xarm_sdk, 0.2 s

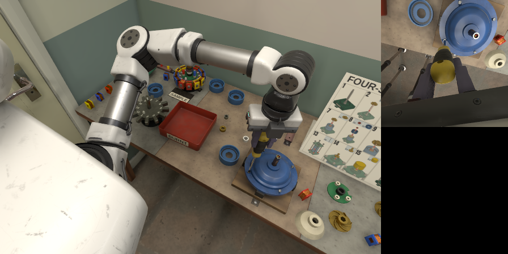R 579 -252 1029, 0 0 -100, 48 -88 0, 30. Base. Camera 199 -266 1499, 54 34 -77, 53 -85 -1
arm.set_servo_cartesian([578.9, -252.2, 1029.0, -179.9, 0.0, 28.7])
arm.set_gripper_position(231)
base.move(0.0, 0.0, 0.0)

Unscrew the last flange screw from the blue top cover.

arm.set_servo_cartesian([579.6, -253.0, 1025.5, -179.4, 0.0, 58.2])
arm.set_gripper_position(157)
base.move(0.0, 0.1, 0.0)
